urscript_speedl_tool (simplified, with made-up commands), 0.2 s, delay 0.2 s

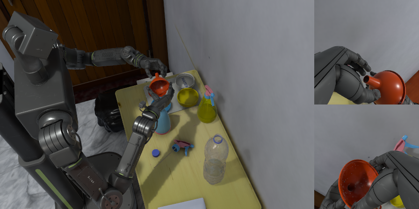R -79 1081 867, -20 5 98, 98 6 19, 78, tips 13 -10 104, 18 87 105, 4 75 106, -10 77 102, -23 78 90. L -92 1077 930, 18 -4 -98, -97 17 -19, 37, tips 13 -15 105, 18 -64 106, 4 -64 105, -10 -64 102, -23 -66 92. Base. Camera 2083, -7 81 58, 100 8 0

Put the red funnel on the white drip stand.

right: speedl(in_tool([0.000, 0.000, 0.000, 0.00, 0.00, 0.00]), a=5)
right: rq_move(54)
right: set_thumb([0.000, 0.000, 0.000])
right: set_index([0.000, 0.000, 0.000])
right: set_middle([0.000, 0.000, 0.000])
right: set_ring([0.000, 0.000, 0.000])
right: set_little([0.000, 0.000, 0.000])
left: speedl(in_tool([0.000, 0.000, 0.000, 0.00, 0.00, 0.00]), a=5)
left: rq_move(139)
left: set_thumb([0.000, 0.000, 0.000])
left: set_index([0.000, 0.000, 0.000])
left: set_middle([0.000, 0.000, 0.000])
left: set_ring([0.000, 0.000, 0.000])
left: set_little([0.000, 0.000, 0.000])
set_base([0.000, 0.000, 0.00])
